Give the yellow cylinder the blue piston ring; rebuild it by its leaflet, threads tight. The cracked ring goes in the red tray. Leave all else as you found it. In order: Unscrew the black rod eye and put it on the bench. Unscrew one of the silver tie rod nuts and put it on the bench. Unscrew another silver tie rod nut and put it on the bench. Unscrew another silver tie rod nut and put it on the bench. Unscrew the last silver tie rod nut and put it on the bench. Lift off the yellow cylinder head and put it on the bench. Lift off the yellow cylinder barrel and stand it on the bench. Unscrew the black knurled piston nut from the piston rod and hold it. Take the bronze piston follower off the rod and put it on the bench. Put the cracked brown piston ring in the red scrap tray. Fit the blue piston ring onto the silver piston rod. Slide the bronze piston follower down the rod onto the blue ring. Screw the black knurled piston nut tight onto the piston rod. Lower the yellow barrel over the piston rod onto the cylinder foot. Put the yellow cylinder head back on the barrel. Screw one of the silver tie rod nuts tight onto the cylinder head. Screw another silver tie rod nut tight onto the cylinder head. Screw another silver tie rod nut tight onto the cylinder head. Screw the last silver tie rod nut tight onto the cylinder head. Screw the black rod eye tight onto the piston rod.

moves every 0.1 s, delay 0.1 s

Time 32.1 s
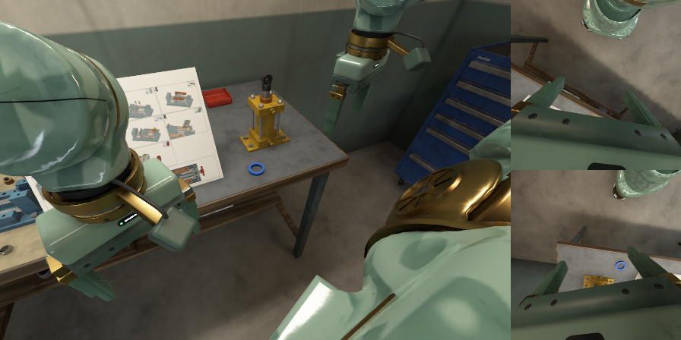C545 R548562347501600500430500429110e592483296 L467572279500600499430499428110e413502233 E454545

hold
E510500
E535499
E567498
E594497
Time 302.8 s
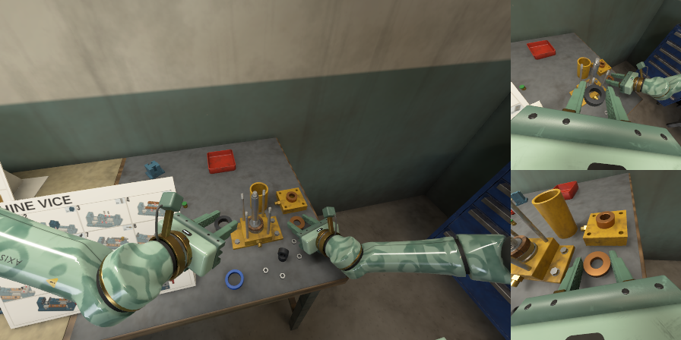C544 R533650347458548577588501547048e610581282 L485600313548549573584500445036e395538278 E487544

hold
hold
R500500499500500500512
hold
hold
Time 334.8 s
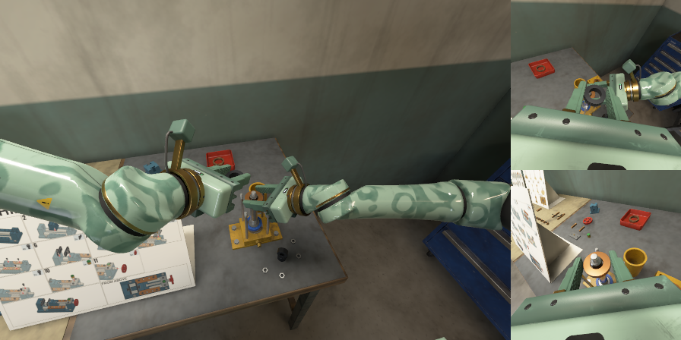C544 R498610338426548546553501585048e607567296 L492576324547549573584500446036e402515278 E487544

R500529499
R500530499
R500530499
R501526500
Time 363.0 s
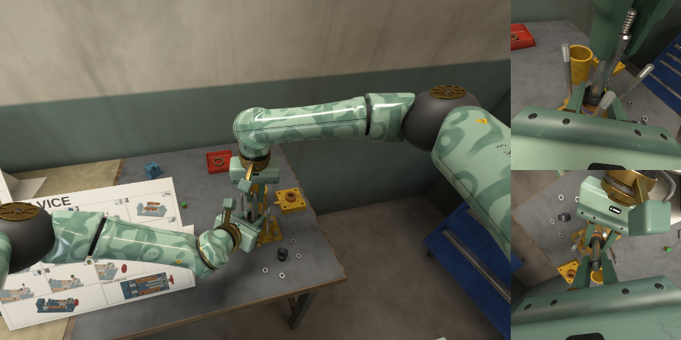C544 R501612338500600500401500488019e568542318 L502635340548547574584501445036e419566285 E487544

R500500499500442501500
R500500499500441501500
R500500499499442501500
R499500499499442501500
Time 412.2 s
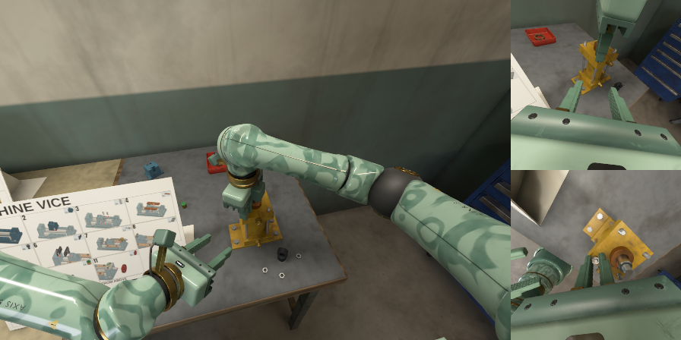C544 R495615329500600501551499586012e563573311 L480614306548549573584500445048e389554272 E487544

R500499500500556499500e501490504
R500499500500556499500
R500499500501556499500
R500499500501556499500
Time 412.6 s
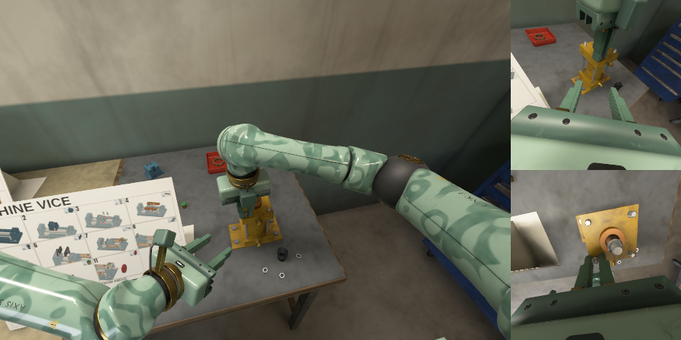C544 R495615329501600500599499516012e564568313 L480614306548549573584500445048e389554272 E487544

R500499500500556499500
R500499500500556500500
R500499500500557500500e501491503
R500499500500557499500
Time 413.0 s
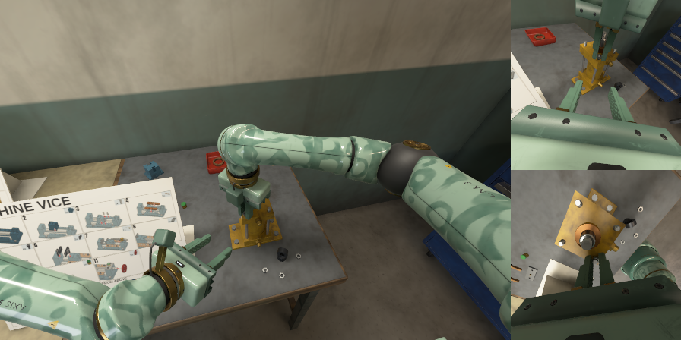C544 R495616329500600499576499435012e565562315 L480614306548549573584500445048e390554272 E487544

R500498500500556499500
R500498500500557499500
R500498500500557500500
R500498500500556500500
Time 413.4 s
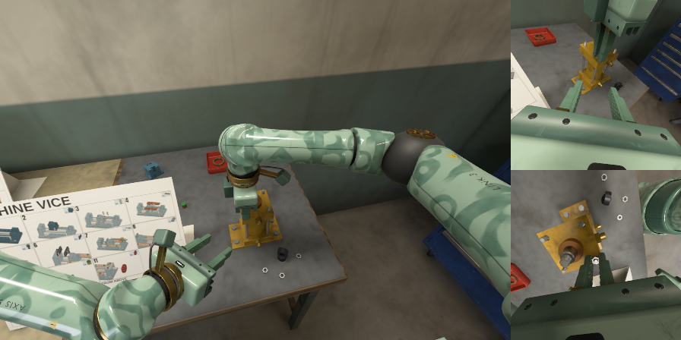C544 R495616329500600499499499400012e565557316 L480614306548549573584500445048e390554272 E487544

R500498501500556500500e500491502
R500498501500556500500
R499498501500557500500
R499498501500556500500
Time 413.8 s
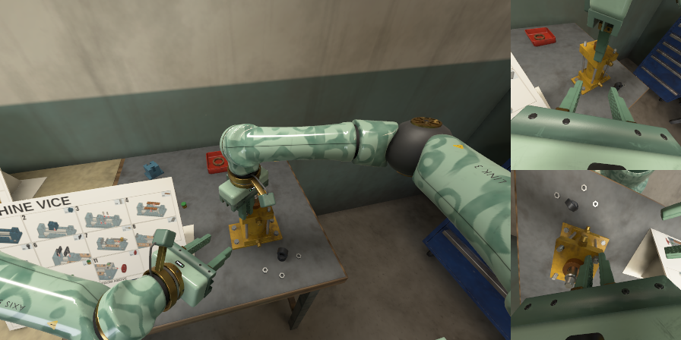C544 R495616329499600499423499437012e566553317 L480614306548549573584500445048e389554272 E487544

R499498501500545500500
R499498501500523500500
hold
R499498501501500500500
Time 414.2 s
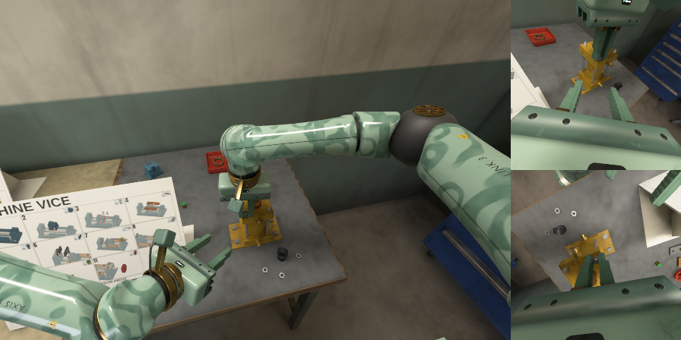C544 R495616329499600499400499496012e565548318 L480614306548549573584500445048e389554272 E487544

hold
hold
R499498501501499500510
R499498501500499500509
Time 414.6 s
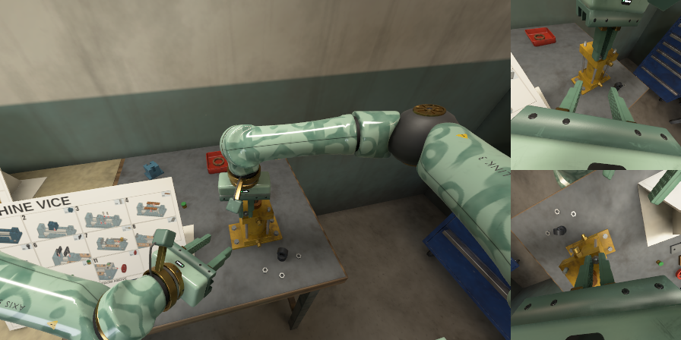C544 R495616329499600500400499496013e565548318 L480614306548549573584500445048e389554272 E487544

hold
hold
R501500499501489500500
R501500499500466500500
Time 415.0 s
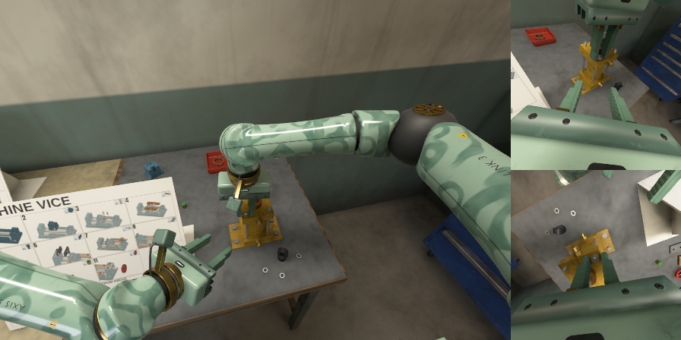C544 R495615329499600500400499493021e565548318 L480614306548549573584500445048e390554272 E487544

R500500499500449500500
R500500500500445501500
R501500499500443500500
R501500499500443500500e500514497
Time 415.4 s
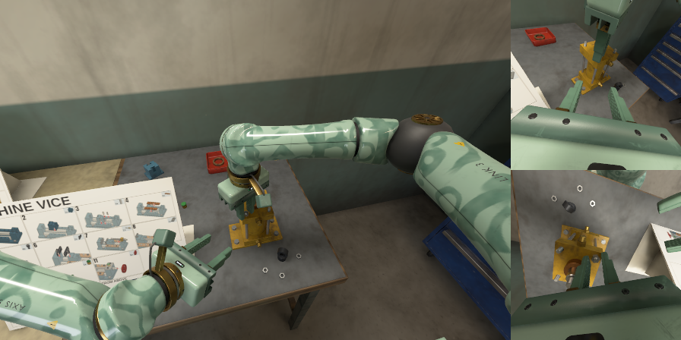C544 R495615329499600499432499427021e566552317 L480614306548549573584500445048e390554272 E487544

R500500499500443500500
R500500500500444500500
R500500499500444500500
R500499499500444500500
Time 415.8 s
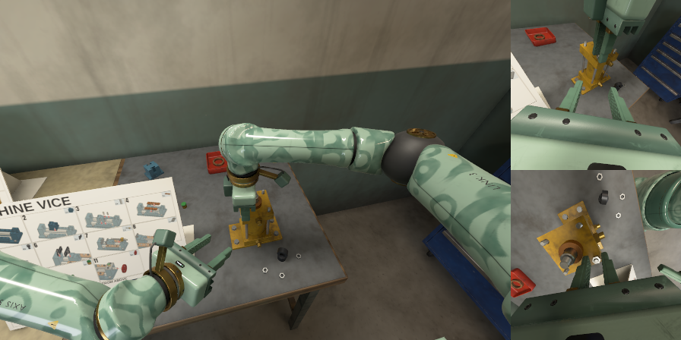C544 R495616329500600499513499401021e565558316 L480614306548549573584500445048e390554272 E487544

R500500499500443501500
R500500500500443501500e499514496
R501500499500444500500
R500500499500444500500
